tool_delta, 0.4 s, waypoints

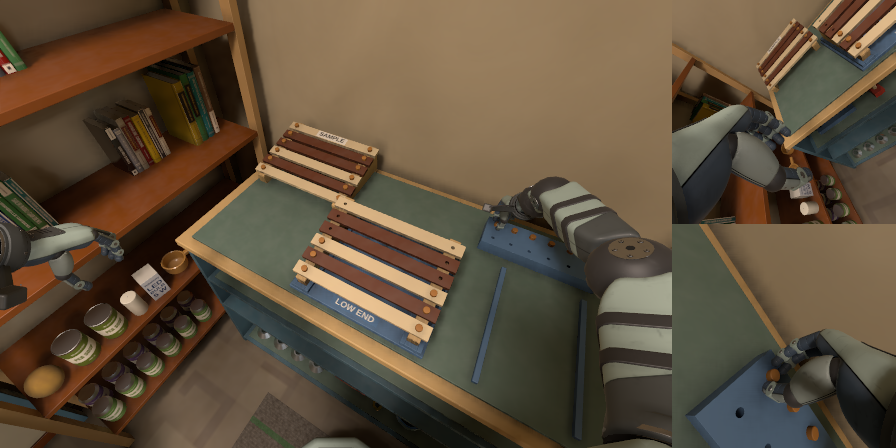R 444 616 542, 0 100 -1, 34 1 94, 19, tips 12 24 104, 20 55 106, 5 55 105, -8 34 56. L -379 414 264, 1 100 1, -34 1 -94, 45, tips 13 -11 104, 18 -68 105, 3 -68 106, -11 -68 102. Base. Head 0 49. Camera 671, 0 75 66, 100 0 0

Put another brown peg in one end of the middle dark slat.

R500499502500500500481t500507500i500491500m500491500r500500500 L500500500500500500501t500500500i500500500m500500500r500500500 B500500500 E500499
